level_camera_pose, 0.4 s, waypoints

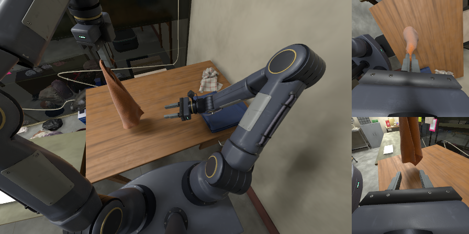R -46 544 380, -95 30 2, 2 0 100, 49. L -221 262 382, -5 100 1, 13 0 99, 3. Base. Head -17 57. Camera 1504, 0 84 54, 100 0 0
R489636345405530502502500600049 L445566345495600501513500599003 B500500500 E500500

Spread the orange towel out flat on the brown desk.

R476641347403522493493500600052 L445566345495600501513500599000
